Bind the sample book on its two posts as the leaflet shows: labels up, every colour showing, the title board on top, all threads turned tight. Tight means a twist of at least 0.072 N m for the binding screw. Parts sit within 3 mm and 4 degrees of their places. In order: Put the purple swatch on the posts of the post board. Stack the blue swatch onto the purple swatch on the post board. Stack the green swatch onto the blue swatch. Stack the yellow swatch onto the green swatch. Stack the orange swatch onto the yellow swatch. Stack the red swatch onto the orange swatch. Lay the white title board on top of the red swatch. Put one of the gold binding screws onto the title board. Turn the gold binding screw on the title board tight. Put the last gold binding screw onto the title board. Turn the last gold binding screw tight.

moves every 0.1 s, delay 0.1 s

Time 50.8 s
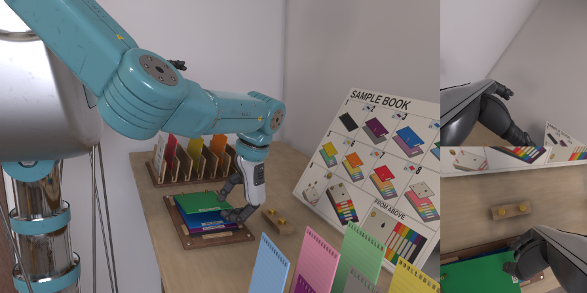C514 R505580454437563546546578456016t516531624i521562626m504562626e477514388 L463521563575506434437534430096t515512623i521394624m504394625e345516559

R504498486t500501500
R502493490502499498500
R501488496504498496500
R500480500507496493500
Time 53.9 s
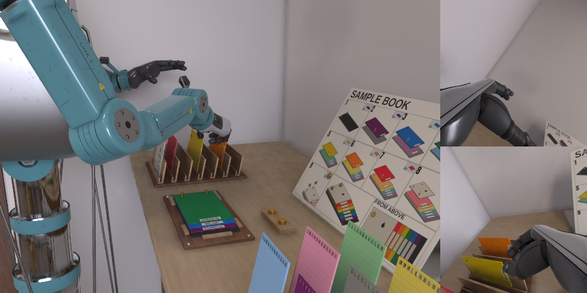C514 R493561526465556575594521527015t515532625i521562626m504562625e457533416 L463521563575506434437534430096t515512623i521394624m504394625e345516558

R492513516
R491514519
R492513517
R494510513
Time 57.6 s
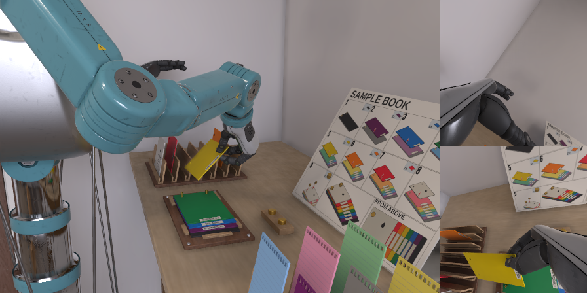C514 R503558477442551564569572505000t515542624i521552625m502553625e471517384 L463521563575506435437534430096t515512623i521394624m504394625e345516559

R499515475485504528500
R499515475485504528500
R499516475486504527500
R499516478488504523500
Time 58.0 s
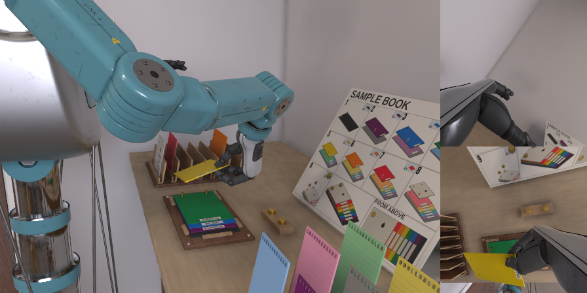C514 R502564466428537559534593483000t515542624i521553625m502553625e476515389 L463521563575506435437534430096t515512623i521394624m504394625e345516559

R499515483490503518500
R499513491494501510500
R499509497497500504500t505534480m503487493
R500505499
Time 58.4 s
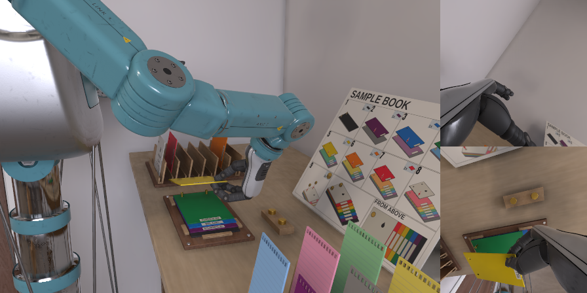C514 R502570460423527558512595471000t515542624i521553625m502553625e479515395 L463521563575506435437534430096t515512623i521394624m504394625e345516559

hold
Rm497488494
hold
hold
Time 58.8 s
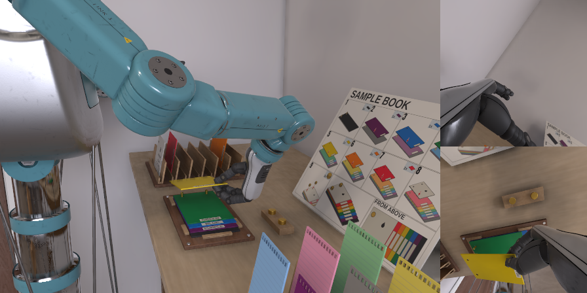C514 R502571459423527558511595471000t515542623i521552625m506554625e479515396 L463521563575506434437534430096t515512623i521394624m504394625e345516559

hold
hold
hold
Rm501487493
hold
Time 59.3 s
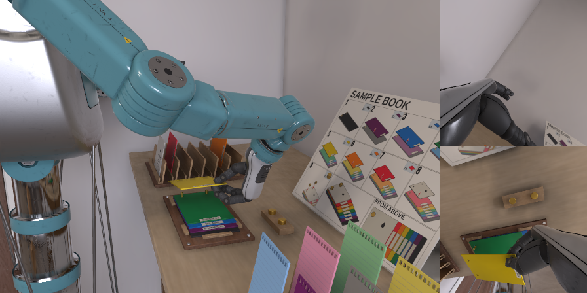C514 R502571459423527558512595471000t514542623i521552625m504554625e479515396 L463521563575506434437534430096t515512623i521394624m504394625e345516559

hold
R504505501497501499500
R507510502494501499500
R505510502495501499500
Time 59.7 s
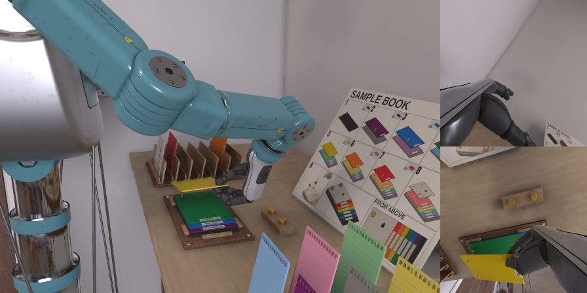C514 R503572460424529558512594468000t515542623i521552625m506554625e479515397 L463521563575506434437534430096t515512623i521394624m504394625e345516559

R502508500
R500507499
R500506500499500500500t507534481
R500507501497499497500
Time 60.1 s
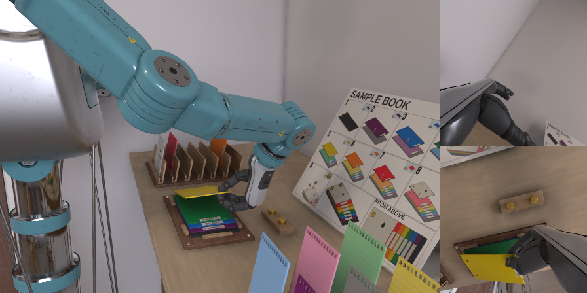C514 R504576460424532557512593465000t515542623i521552625m506554625e480515400 L463521563575506434437534430096t515512623i521394624m504394625e345516559

R500509501495498493500
R499509499494498491500
R500507499494499491500
R500504500496500494500m499485492
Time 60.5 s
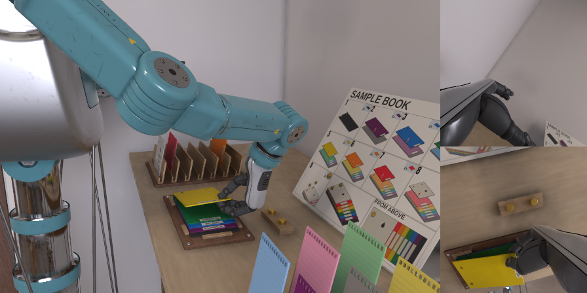C514 R504579459427543553522588459000t515542623i521552625m507554626e480515399 L463521563575506434437534430096t515512623i521394624m504394625e345516559

hold
hold
Rt508534481m498484491
hold
hold
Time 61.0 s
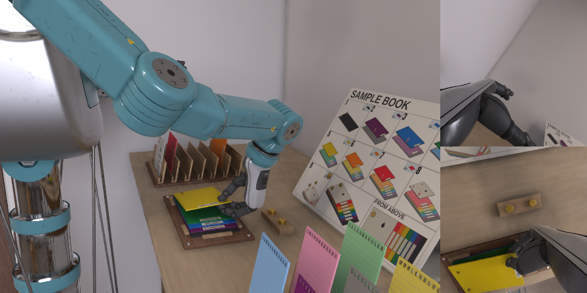C514 R504580459428547552525587457000t514542623i521552625m507555626e479515398 L463521563575506434437534430096t515512623i521394624m504394625e345516559

hold
R500500500498500501500
R500500500496500502500
R500500500495501503500
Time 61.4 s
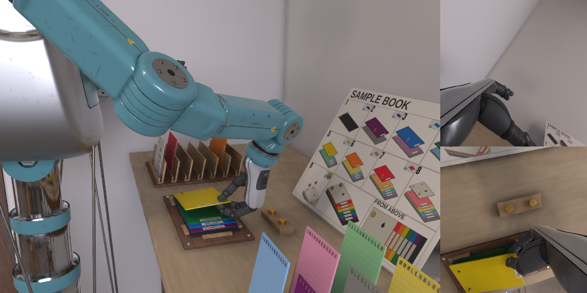C514 R504580459428546551524586456000t514542623i521552625m505555626e479515399 L463521563575506434437534430096t515512623i521394624m504394625e345516559

R500499500494501503500
R500499500496501502500
R500500500
hold
